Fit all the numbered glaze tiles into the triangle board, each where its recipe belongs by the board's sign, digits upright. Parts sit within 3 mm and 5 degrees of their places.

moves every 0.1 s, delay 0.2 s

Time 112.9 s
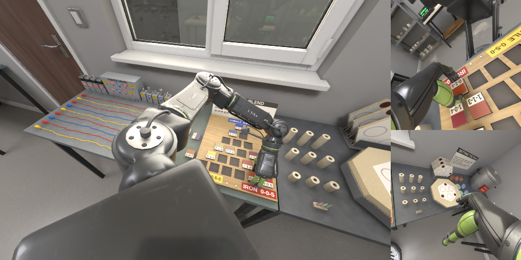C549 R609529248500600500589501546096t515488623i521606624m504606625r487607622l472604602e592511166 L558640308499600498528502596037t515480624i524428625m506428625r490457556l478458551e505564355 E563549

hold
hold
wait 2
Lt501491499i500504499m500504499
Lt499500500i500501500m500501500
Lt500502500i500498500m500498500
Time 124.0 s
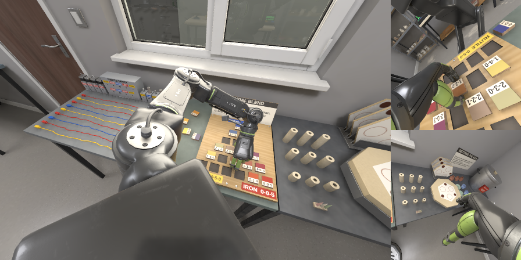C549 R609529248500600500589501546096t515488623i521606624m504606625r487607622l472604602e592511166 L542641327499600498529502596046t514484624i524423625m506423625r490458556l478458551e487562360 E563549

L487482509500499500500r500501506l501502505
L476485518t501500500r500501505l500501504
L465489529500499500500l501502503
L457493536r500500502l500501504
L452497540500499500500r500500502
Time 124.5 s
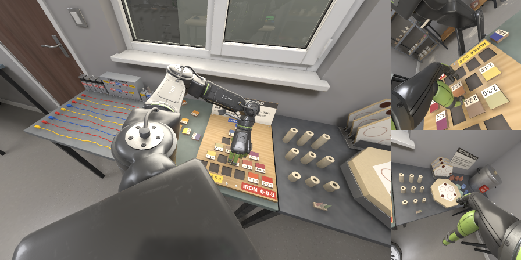C549 R609529248500600500589501546096t515488623i521606624m504606625r487607622l472604602e592511166 L536634332499600498528502596047t515485624i524423625m506422625r490459561l478460555e479559361 E563549

L449499542500498500500r500500502
L448500543r500500502l501500502
L448500543500499501500r500500502
L449501543500499501500r500500502
L452504540501498500500
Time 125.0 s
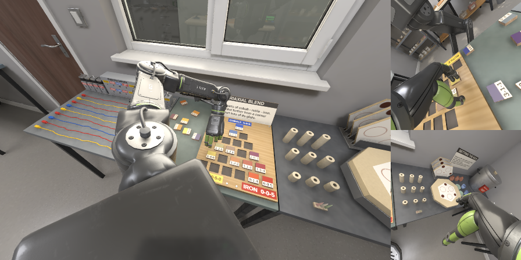C549 R609529248500600500589501546096t515488623i521606624m504606625r487607622l472604602e592511166 L511633353500600497526502597047t515485624i524422625m506422625r490459564l478461559e457556359 E563549

L458509535
L466513527
L477513518500500501500
L487509511
L494504504
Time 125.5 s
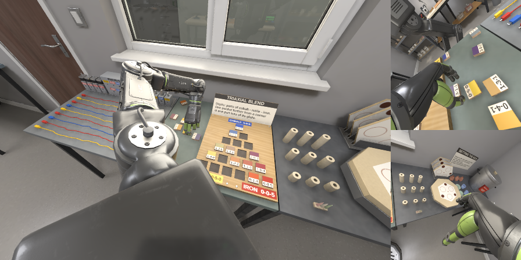C549 R609529248500600500589501546096t515488623i521606624m504606625r487607622l472604602e592511166 L488637374501600497523502597047t515485624i524422625m506422625r490459566l479461560e448555356 E563549

L498500500
L499499499
hold
hold
hold
hold
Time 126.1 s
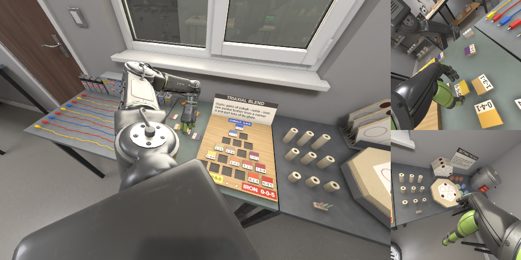C549 R609529247500600500589501546096t515488623i521606624m504606625r487607622l472604602e592511166 L484640377500600497523503597047t515485624i524422625m506422625r490459566l479461560e449556356 E563549

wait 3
L500501499501500500500
L500505498
L500508498501500501500
L500509499
L500507499
L500504499t500495500i500505500m500505500
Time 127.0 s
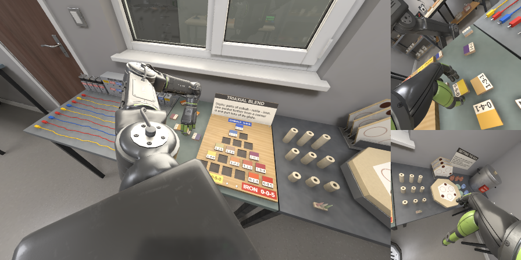C549 R609529248500600500589501546096t515488623i521606624m504606625r487607622l472604602e592511166 L484642377499600499523502597047t515485624i524422625m506422625r490459566l479461560e450556357 E563549

hold
Lt500495500i500505500m500505500
Lt500501500i500501500m500501500
Lt500494499i500502499m500503499l500500499
Lt501487498i499505499m500505498r500500497l500500497
L499498499t501482497i499507499m500508498l501500497
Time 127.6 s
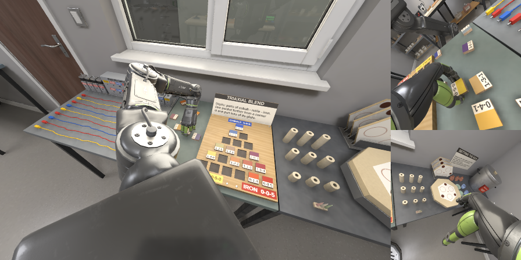C549 R609529247500600500589501546096t515488623i521606624m504606625r487607622l472604602e592511166 L484644377499600499523502597040t515482624i524427625m506427626r490459566l479461560e451557357 E563549

L499491499r500500497l501499497
L500483497500501500500t501483497i499509499m499509498r500500497l501499497
L503480491500506500500i499510498
L506480483501514500500r500500497l500500498
L510480473501523500500l500500498
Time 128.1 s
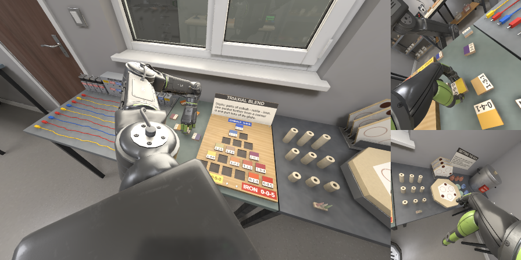C549 R609529247500600499589501546096t515488623i521606624m504606625r487607622l472604602e592511166 L484640376499600498525502597037t515479624i523427625m506428625r490459561l479460555e449556356 E563549

L513482464500530500500t501483496i500508498r500499497l500500498
L516488458499536500500
L517494454499540500500r500499498l500499499
Re500500501 L518498452500542501500e522501508
L518499453500541501500
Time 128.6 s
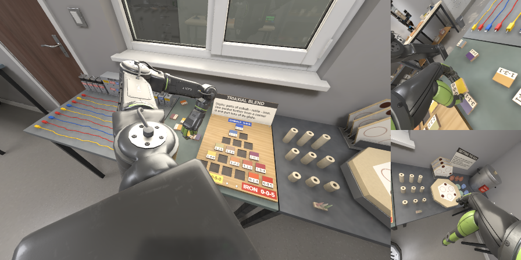C549 R609529247500600500589501546096t515488623i521606624m504606625r487607622l472604602e592511166 L491632359499600499570501571037t515480624i524428625m506428625r490459558l479460552e447555356 E563549

L518500454500541500500r500499499l500499499
L516503453499541501500
L515505457499537500500
L513507463500531500500
L510507473500522500500
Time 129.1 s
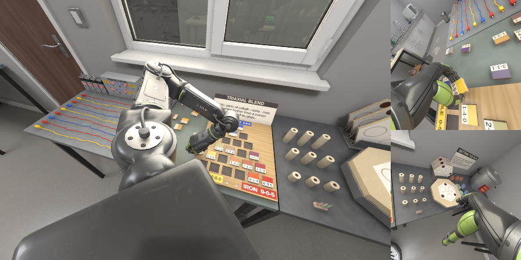C549 R609529248500600499589501546096t515488623i521606624m504606625r487607622l472604602e592511166 L500633335498600500600502502037t515480624i524428625m506428625r490458556l478459551e463557360 E563549

L506505482500514500500e527505499
L503502490500508500500
L501500496
hold
hold
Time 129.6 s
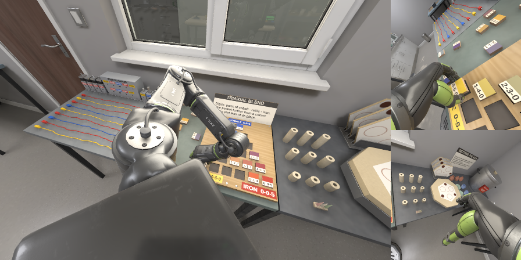C549 R609529248500600500589501546096t515488623i521606624m504606625r487607622l472604602e592511166 L504636324498600501596502471037t515480624i524428625m506428625r490458556l478459551e480561361 E563549

hold
L500499499
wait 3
L499502499499501500500
L499504499499502500500
L499505499
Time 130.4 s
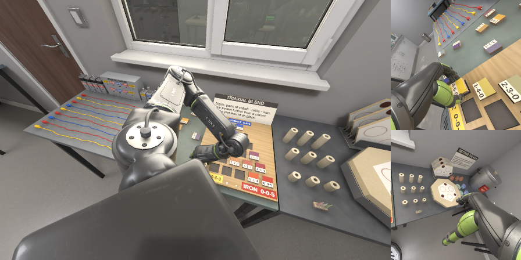C549 R609529248500600500589501546096t515488623i521606624m504606625r487607622l472604602e592511166 L504636324498600501596502472037t515480624i524428625m506428625r490458556l478459551e480561361 E563549

L500506499
L500506499
L500505499
hold
L499500499
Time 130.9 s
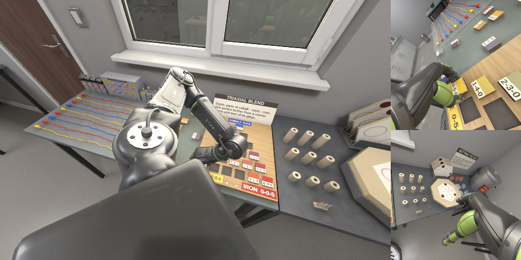C549 R609529248500600500589501546096t515488623i521606624m504606625r487607622l472604602e592511166 L504640324498600500595502470037t515480624i524428625m506428625r490458556l478459551e481563360 E563549

hold
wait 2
Lt500491499i499504500m500504499
Lt499500500i500501500m500501500
Lt500502500i500498500m500498500
Lt500504500i500496500m500496500
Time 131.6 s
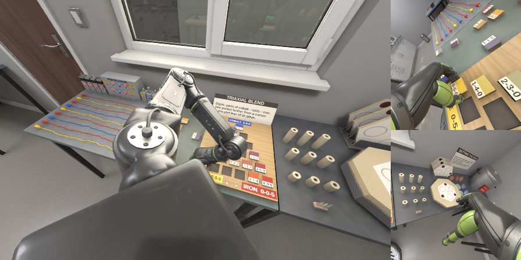C549 R609529248500600500589501546096t515488623i521606624m504606625r487607622l472604602e592511166 L504641324498600500595502470037t516480624i524427625m506428626r490458556l478459551e481563360 E563549

Li500496500m500496500
Lt500503500i500498500
Lt500503500
hold
L500496500
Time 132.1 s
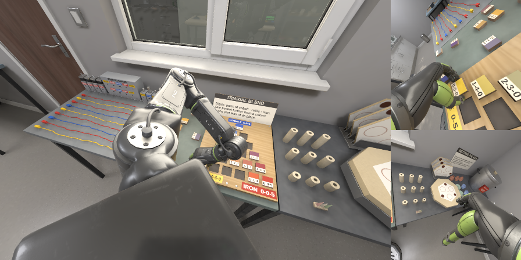C549 R609529248500600500589501546096t515488623i521606624m504606625r487607622l472604602e592511166 L504640324498600500595502470046t515484624i524423625m506423626r490458556l478459551e481563360 E563549

L500490499m500499500r500501501l500501501
L497484503t500499500r500503503l501502503
L492482512i500499500r500501506l501502505
L486485524r500501505l500501503
L480489535501499500500l500500502
L475493543r500500502l500500502
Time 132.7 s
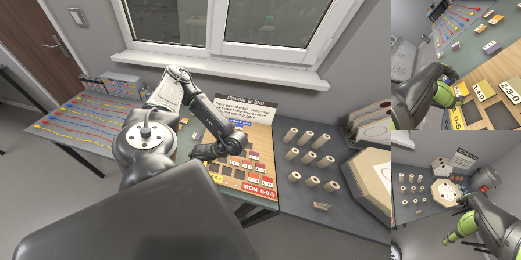C549 R609529248500600500589501546096t515488623i521606624m504606625r487607622l472604602e592511166 L503635327498600500595502470047t515485624i524423625m506422626r490460560l479461554e477560361 E563549

L472497550500499500500r500500502
L470498553500499500500r500500502l500500502
L470499553501498501500r500500502
L470500552l501500502
L471501553501499500500
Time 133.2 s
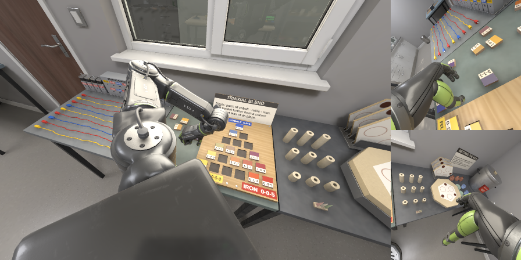C549 R609529248500600500589501546096t515488623i521606624m504606625r487607622l472604602e592511166 L490632350499600500596501472047t515485624i524422625m506422626r491460564l478461557e450555357 E563549

L473504550
L476509544501499500500
L481512534
L487512524
L493509514
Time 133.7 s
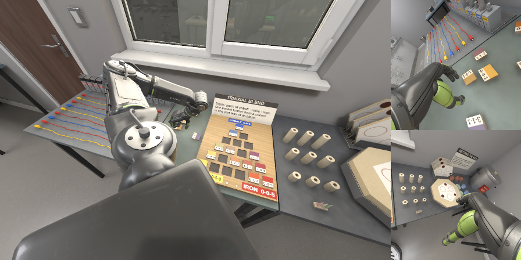C549 R609529248500600500589500546096t515488623i521606624m504606625r487607622l472604602e593511166 L475635377498600500597502474047t515485624i524422625m506422626r491460565l479461559e437553351 E563549

L497504506
hold
L500499499
hold
hold
hold
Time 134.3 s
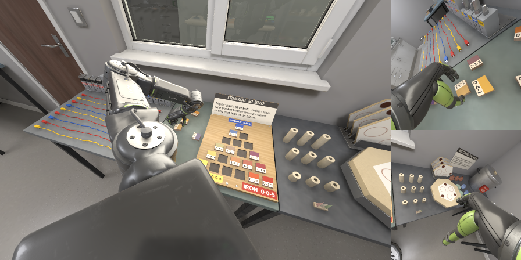C549 R609529247500600500589501546096t515488623i521606624m504606625r487607622l472604602e592511166 L471639385498600500597502474047t515485624i524422625m506422626r491460566l479461559e438553351 E563549

hold
hold
L501499499
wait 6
L499502498500499500500
L498505498
L498508499
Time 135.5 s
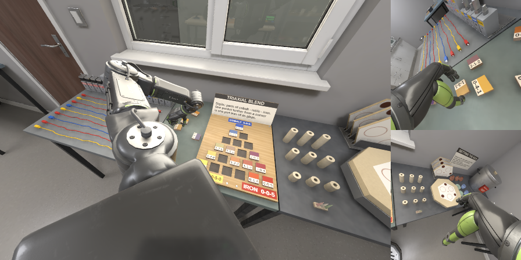C549 R609529248500600500589501546096t515488623i521606624m504606625r487607622l472604602e592511166 L471639385498600501597502474047t515485624i524422625m506422626r491460566l479461559e438553352 E563549

L499510499
L499508499
L500504499t500495500i500505500m500506499
hold
Lt500495500i500505500m500506500
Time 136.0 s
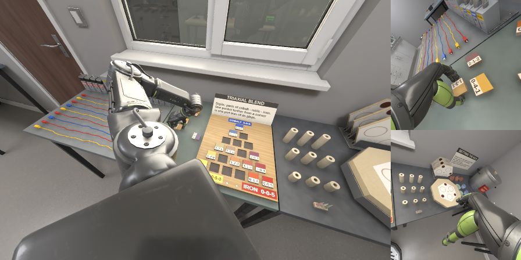C549 R609529248500600500589501546096t515488623i521606624m504606625r487607622l472604602e592511166 L470644385498600500597502475047t515484624i524422625m506422626r491460566l479461559e440553353 E563549

Lt499500500i500501500m501500500
Lt500493499i500503499m500502499l500500499
Lt501486498i499505499m500505498r500500497l500500497
L500497499t501482497i499507499m499508498
L500491499t501484497i499508499r500500497l501500497
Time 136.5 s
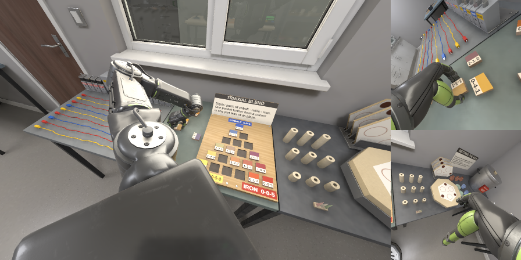C549 R609529248500600500589501546096t515488623i521606624m504606625r487607622l472604602e592511166 L471644385498600500597502475039t515481624i524427625m506427625r491460565l479461559e440554353 E563549

L501483498500499500500t501483496i499510498m500510497r500500497
L506479493500495499500l500499498
L514478486500489499500r499500497l500500498
L524480477500482500500
L533483470500476500500r500499497l500499498
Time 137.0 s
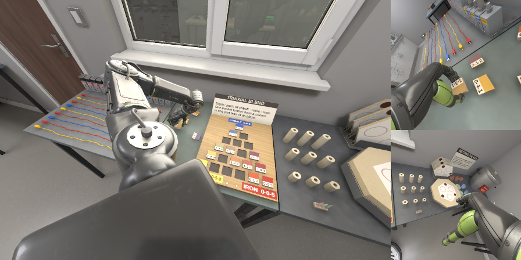C549 R609529248500600500589501546096t515488623i521606624m504606625r487607622l472604602e593511166 L473638383499600500598501480037t515479624i524427625m506427625r491460560l479460554e438553352 E563549

L539489464500471500500
L542494461499468500500e536501514
L544498459499467500500m499509498r499499499l500499499e536500513
L544499459500467500500e534500510
L543499459500466500500
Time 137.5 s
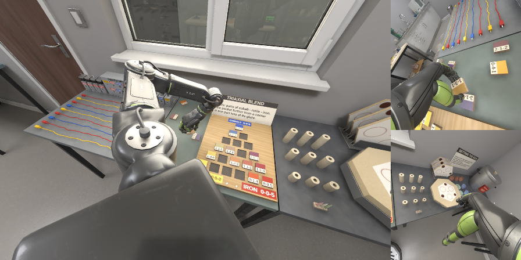C549 R609529248500600500589500546096t515488623i521606624m504606625r487607622l472604602e592511166 L492633366499600500596502529037t515479624i524428625m506427625r490459557l479459552e450555357 E563549

L544498459499466499500r500498499
L544500459499466499500
L543502459499467499500
L538505463499470499500
L533507469500475499500
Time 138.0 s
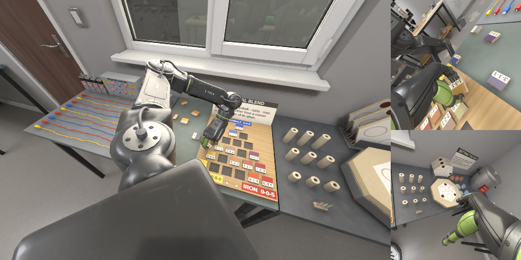C549 R609529248500600500589501546096t515488623i521606624m504606625r487607622l472604602e592511166 L515632345499600499562502579037t515479624i523428625m506428625r490457556l478458551e466555361 E563549

L524508477500481499500
L516507484500487499500
L509504491500493499500
L503502496500497499500
hold
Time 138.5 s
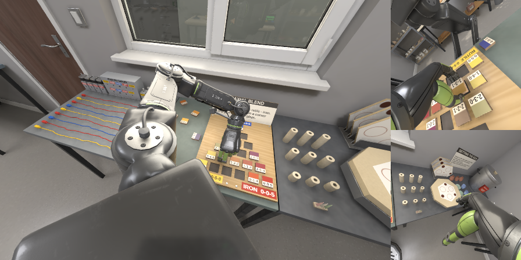C549 R609529248500600500589501546096t515488623i521606624m504606625r487607622l472604602e592511166 L528636332499600498530502595037t515479624i523428625m506428625r490457556l478458551e473558361 E563549

L500499499
hold
L500499499500500500500
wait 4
L499502499
L498505500
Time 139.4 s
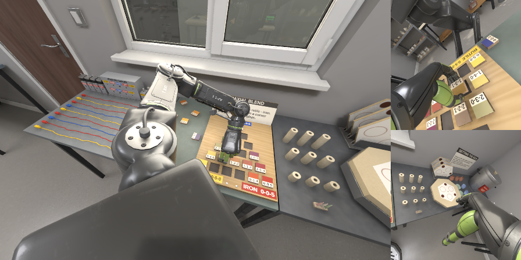C549 R609529248500600500589501546096t515488623i521606624m504606625r487607622l472604602e592511166 L529636331500600498529502596037t515479624i523428625m506428625r490457556l478458551e473558361 E563549

L498507500500500501500
L499506499
L500505498
L500504499e504499500
L499502499
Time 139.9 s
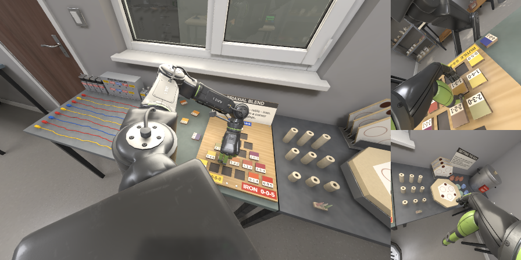C549 R609529248500600500589501546096t515488623i521606624m504606625r487607622l472604602e592511166 L528640332499600498529502596037t515479624i523428625m506428625r490457556l478458551e474560361 E563549

hold
hold
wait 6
Lt501491499i500504500m500505499
Lt501500500i500501500m500501500
Lt500502500i500498500m500498500
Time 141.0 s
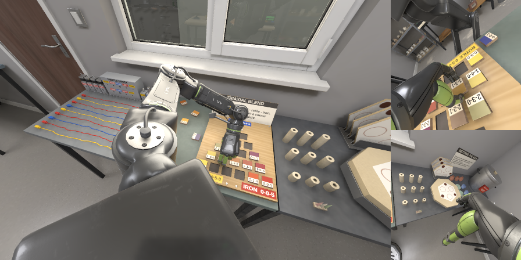C549 R609529248500600500589501546096t515488623i521606624m504606625r487607622l472604602e592511166 L528641332499600498529502596037t515480624i523428625m506428625r490457556l478458551e475560361 E563549

L499500500t500504500i500496500m500496500
Li500496500m500496500
Lt500503500i500498500
Lt500503500
Lt500504500
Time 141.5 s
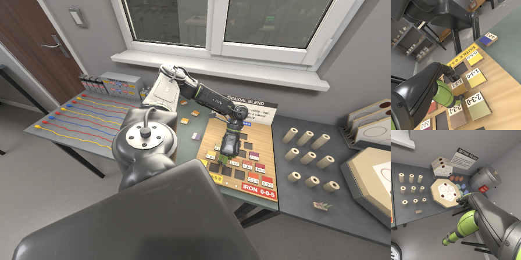C549 R609529248500600500589501546096t515488623i521606624m504606625r487607622l472604602e592511166 L528641332499600498529502596043t515482624i524424625m506424626r490457556l478458551e475560361 E563549

L499496499
L499489499500500499500
L496484503500503499500t500501500r500500501l500500501
L490482510500508500500t500499500r500500503l500502504
L481484521500513500500i500499500r500501504l500501503
L472489531500519500500r500504505l501502505
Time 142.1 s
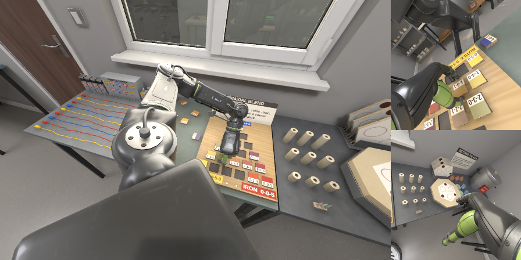C549 R609529248500600500589501546096t515488623i521606624m504606625r487607622l472604602e592511166 L528638332500600498530502595048t515486624i524423625m506423626r490457556l478458552e473558361 E563549

L465493539500525500500r500503504l501501504
L460497545500529500500r500502503l501501504
L457499548501530501500r500500502
L456499548501530501500r500500502
L457499548501531501500
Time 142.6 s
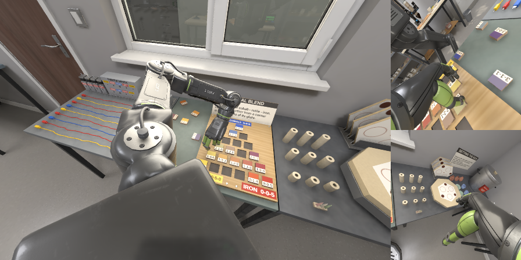C549 R609529248500600500589501546096t515488623i521606624m504606625r487607622l472604602e592511166 L512633350500600498564502577047t515485624i524422625m506423626r490461563l479461558e465556360 E563549

L457499548501531501500r500499501
L457500548501531501500r500499501
L457500548501531500500
L456500548501531500500
L456501548501531500500
